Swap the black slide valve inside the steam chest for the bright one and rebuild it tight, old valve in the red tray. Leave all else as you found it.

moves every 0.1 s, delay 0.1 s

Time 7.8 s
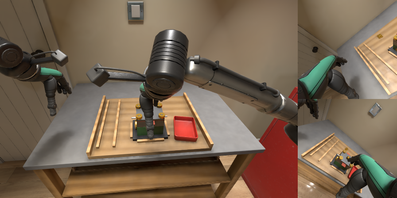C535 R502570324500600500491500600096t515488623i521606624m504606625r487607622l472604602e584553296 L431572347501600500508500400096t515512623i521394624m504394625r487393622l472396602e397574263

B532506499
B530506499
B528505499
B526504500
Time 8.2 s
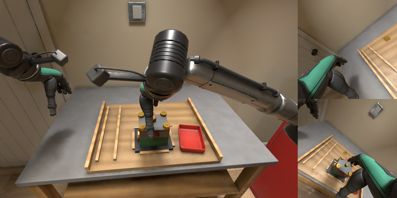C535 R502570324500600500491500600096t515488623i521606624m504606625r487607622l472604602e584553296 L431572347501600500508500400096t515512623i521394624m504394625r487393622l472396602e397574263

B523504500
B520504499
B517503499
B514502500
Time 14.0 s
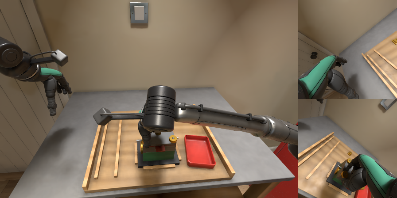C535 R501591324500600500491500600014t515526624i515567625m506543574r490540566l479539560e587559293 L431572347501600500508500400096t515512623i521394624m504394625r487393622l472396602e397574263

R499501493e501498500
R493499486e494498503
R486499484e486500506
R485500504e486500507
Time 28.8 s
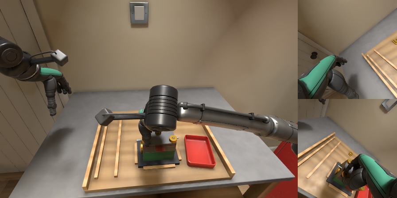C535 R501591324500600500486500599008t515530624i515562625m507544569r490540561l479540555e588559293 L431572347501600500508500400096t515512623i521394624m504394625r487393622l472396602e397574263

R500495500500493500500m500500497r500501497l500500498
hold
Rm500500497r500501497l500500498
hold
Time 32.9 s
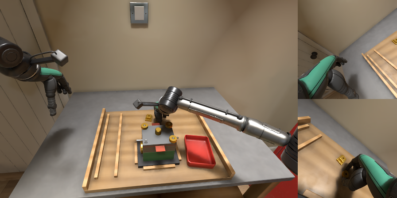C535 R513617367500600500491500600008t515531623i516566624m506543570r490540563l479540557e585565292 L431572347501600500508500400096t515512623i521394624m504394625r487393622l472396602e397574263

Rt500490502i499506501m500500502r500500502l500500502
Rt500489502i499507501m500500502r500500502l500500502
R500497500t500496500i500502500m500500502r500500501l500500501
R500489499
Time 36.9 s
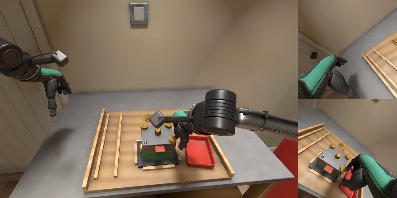C535 R523592324500600500491500600014t514527624i515570625m506543574r490540566l479539559e608557279 L431572347501600500508500400096t515512623i521394624m504394625r487393622l472396602e397574263

R478500488
R483500505i501494500e486500513
R491500526i501491499e489498511
R506499522i500497500
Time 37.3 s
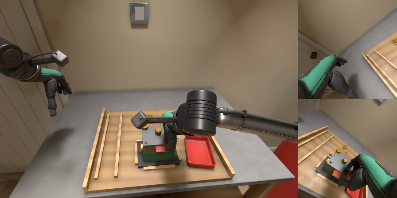C535 R517592327500600500491500600014t515526624i515568625m506543574r490540566l479539559e602557285 L431572347501600500508500400096t515512623i521394624m504394625r487393622l472396602e397574263

R518500505
R523499505i500501500
R523500511t495501500
R518500495t494506499
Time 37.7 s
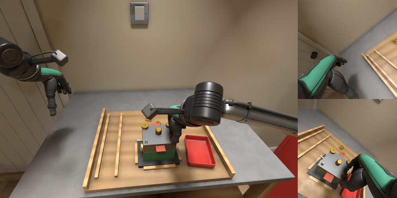C535 R524592330500600500491500600022t517518625i516567625m506543574r490540566l479539559e608556280 L431572347501600500508500400096t515512623i521394624m504394625r487393622l472396602e397574264

R509500475t496510499
R494500478t499504499
R482499493t501500500
R477500494
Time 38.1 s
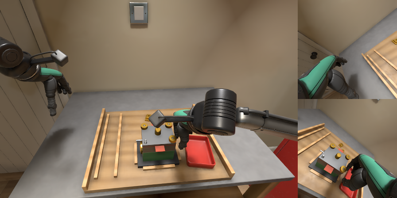C535 R525592323500600500491500600013t513527624i515569625m506543574r490540566l479539559e610556277 L431572347501600500508500400096t515512623i521394624m504394625r487393622l472396602e397574263

R477500489e484502515
R483500505i501493499e486499513
R492499526i500491499
R506500522i500498500
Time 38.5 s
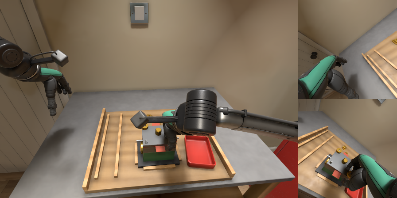C535 R517592326500600500491500600014t515526624i515567625m506543574r490540566l479539559e602557285 L431572347501600500508500400096t515512623i521394624m504394625r487393622l472396602e397574263

R518500506
R523500505i500501500
R523500511
R518500495t494506499
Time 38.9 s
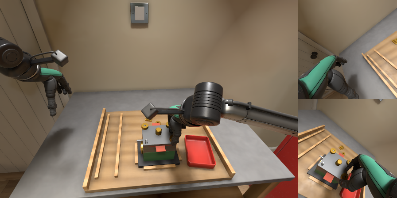C535 R523592329500600499491501600022t519518625i515567625m506543574r490540566l479539559e606556281 L431572347501600500508500400096t515512623i521394624m504394625r487393622l472396602e397574263

R510500475t496510498
R495500478t499504499
R482499493t501501500
R476500494
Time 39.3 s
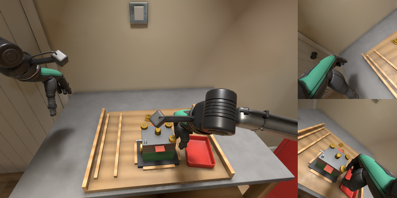C535 R525592323500600500491500600014t514527624i515568625m506543574r490540566l479539559e610556277 L431572347501600500508500400096t515512623i521394624m504394625r487393622l472396602e397574263

R477500489t501499501e484502515
R483500505i501494499e486499513
R490499526i501492499
R496500526i500497500
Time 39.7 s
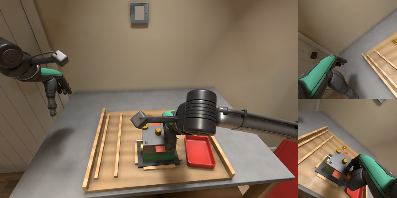C535 R517592326500600500491500600015t515526625i515568625m506543574r490540566l479539559e602557285 L431572347501600500508500400096t515512623i521394624m504394625r487393622l472396602e397574263

R499500512i499500500
hold
Ri500501500
hold
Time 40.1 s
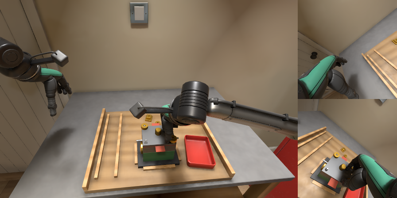C535 R516592329500600500491500600015t515526625i515568625m506543574r490540566l479539559e601557285 L431572347501600500508500400096t515512623i521394624m504394625r487393622l472396602e397574263

hold
R510500496
R520500494
R524499502
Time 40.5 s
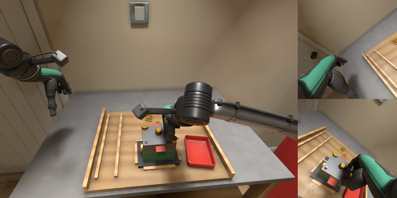C535 R519592328500600500491500600015t518525625i515568625m506543574r490540566l479539559e603557284 L431572347501600500508500400096t515512623i521394624m504394625r487393622l472396602e397574263

R523500510t495501499
R518500496t494506498
R509500476t496509498
R494500478t499503499
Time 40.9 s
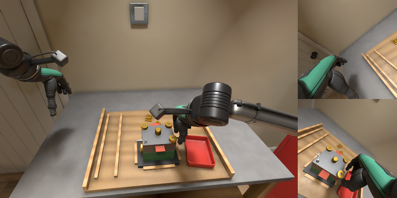C535 R526592327500600500491500600015t514525624i515568625m506543574r490540566l479539559e609556278 L431572347501600500508500400096t515512623i521394624m504394625r487393622l472396602e397574263

R482499493t501500500
R477500494e482502518
R477500489
R483500505i501493499
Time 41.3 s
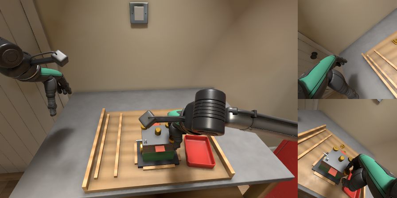C535 R519592321500600500491500600017t515526624i514575626m506543574r490540566l479539559e605557282 L431572347501600500508500400096t515512623i521394624m504394625r487393622l472396602e397574263

R491500525i501491499
R506499522i500497500
R518500506
R523500505i500501500
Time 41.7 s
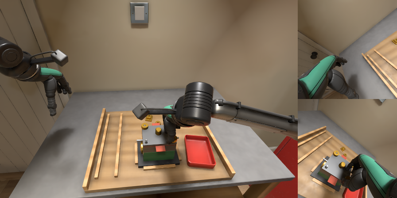C535 R520592328500600499491501600015t519525624i515567626m506543574r490540566l479539559e605557282 L431572347501600500508500400096t515512623i521394624m504394625r487393622l472396602e397574263

R523500511
R518500496t494506500
R509500475t496509499
R494500477t499504500e501498499
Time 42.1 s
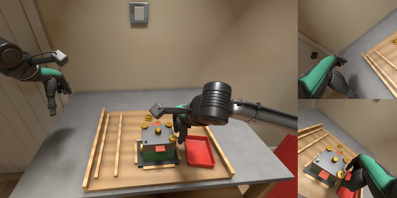C535 R526592325500600500491500600014t514526625i515568625m506543574r490540566l479539559e610556276 L431572347501600500508500400096t515512623i521394624m504394625r487393622l472396602e397574263

R482499493t501500500
R477499495
R478500489
R483500505i501494499
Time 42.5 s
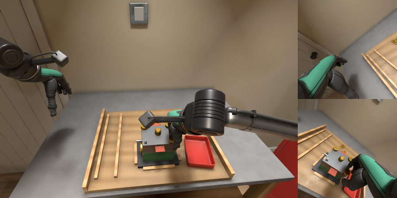C535 R519592321500600500491500600017t515526624i515574626m506543574r490540566l479539559e605557282 L431573347501600500508500400096t515512623i521394624m504394625r487393622l472396602e397574263

R491500525i501491499
R506500522i500497500
R518500506
R523500505i499501500
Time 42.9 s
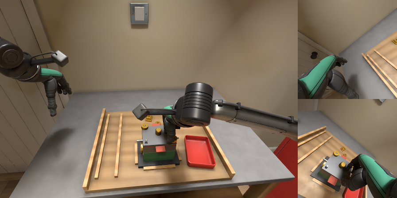C535 R520592328500600499491500600015t519525625i515567626m506543574r490540566l479539559e605557282 L431572347501600500508500400096t515512623i521394624m504394625r487393622l472396602e397574263

R523500511
R518500496t495506499i500501500
R510500475t496509498e514494487
R494500477t499504499
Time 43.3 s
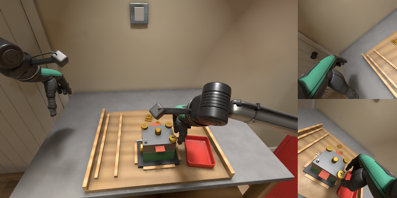C535 R526592325500600500491500600014t514526624i515568625m506543574r490540566l479539559e610556276 L431572347501600500508500400096t515512623i521394624m504394625r487393622l472396602e397574263

R482499493t501500500
R477499495
R478500489
R483500505i501493499
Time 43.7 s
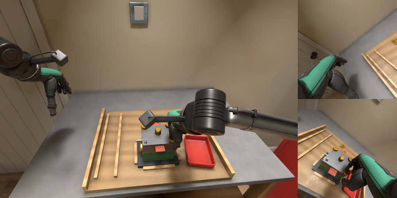C535 R519592321500600500491500600017t515526624i514574626m506543574r490540566l479539559e605557282 L431572347501600500508500400096t515512623i521394624m504394625r487393622l472396602e397574263

R491500525i501491499
R505500522i500497499
R518500506
R523500505i500501500
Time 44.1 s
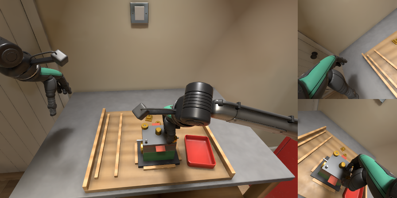C535 R520592328500600499491500600015t519525625i515567625m506543574r490540566l479539559e605557282 L431572347501600500508500400096t515512623i521394624m504394625r487393622l472396602e397574263

R523500511
R518500496t494506499e516493486
R510500475t496509498
R494500478t499504499
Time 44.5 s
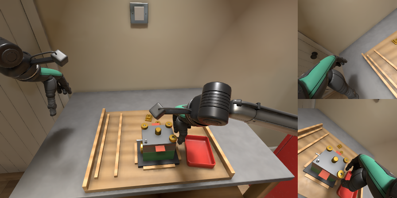C535 R526592325500600500491500600014t514526624i516567625m506543574r490540566l479539559e610555276 L431572347501600500508500400096t515512623i521394624m504394625r487393622l472396602e397574263

R482499493t501500500
R477499495
R478500486
R486500485i501494499
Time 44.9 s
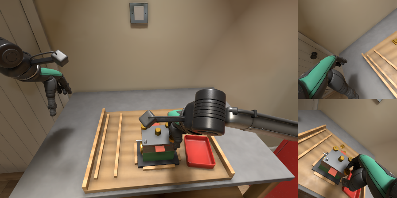C535 R520592322500600500491500600017t515526624i514574626m506543574r490540566l479539559e606557280 L431572347501600500508500400096t515512623i521394624m504394625r487393622l472396602e397574263

Ri500491499
Ri500494499
Ri500499500
Ri500501500
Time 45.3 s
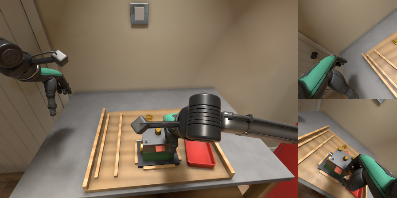C535 R518592319500600500491500600014t515526624i515566625m506543574r490540566l479539559e604558283 L431572347501600500508500400096t515512623i521394624m504394625r487393622l472396602e397574263

hold
R498500510i499502500
R495500529
R500499531
